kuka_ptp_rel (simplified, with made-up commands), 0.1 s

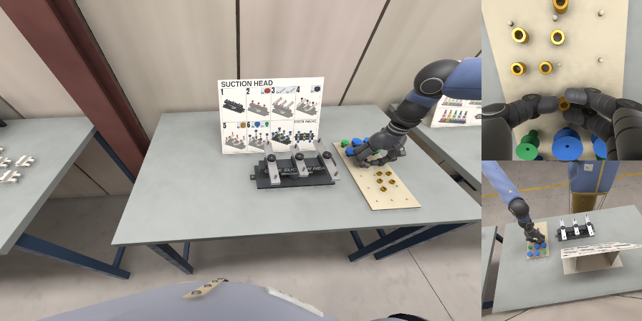R joints 120 57 -132 112 -70 8 47, 678 -441 9, 0 -1 -100, -6 100 -1, 5, tips 0 -15 158, 15 12 159, -15 12 159. Torso joints 614. Base. Camera 132 5 576, 65 11 -75, 16 -99 -1

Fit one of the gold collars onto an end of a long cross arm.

GRIP(2.6)
